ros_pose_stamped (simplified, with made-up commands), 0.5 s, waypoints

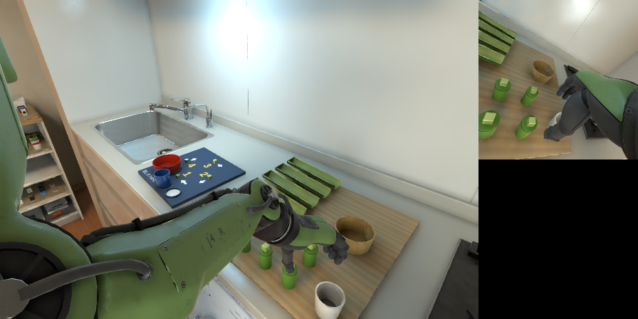R 373 -455 115, 12 -8 -99, 84 -53 15, 73, tips 15 3 125, 21 90 125, 4 90 125, -13 91 122. Base. Camera 20 -570 532, 68 55 -48, 61 -79 -3
pose: {position: {x: 0.3734, y: -0.4551, z: 0.1146}, orientation: {x: 0.873, y: 0.482, z: 0.035, w: 0.065}}
gripper: {position: 0.0727}
thumb: {thumb_x: 0.0150, thumb_y: 0.0028, thumb_z: 0.1245}
index: {index_x: 0.0210, index_y: 0.0904, index_z: 0.1254}
middle: {middle_x: 0.0039, middle_y: 0.0905, middle_z: 0.1253}
ring: {ring_x: -0.0127, ring_y: 0.0908, ring_z: 0.1218}
base: {forward: 0.0000, left: 0.0000, turn_left: 0.000}

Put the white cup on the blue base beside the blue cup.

pose: {position: {x: 0.3658, y: -0.5062, z: 0.0905}, orientation: {x: 0.904, y: 0.422, z: 0.028, w: 0.064}}
gripper: {position: 0.0726}
thumb: {thumb_x: 0.0151, thumb_y: 0.0031, thumb_z: 0.1245}
index: {index_x: 0.0209, index_y: 0.0906, index_z: 0.1254}
middle: {middle_x: 0.0039, middle_y: 0.0906, middle_z: 0.1253}
ring: {ring_x: -0.0127, ring_y: 0.0910, ring_z: 0.1218}
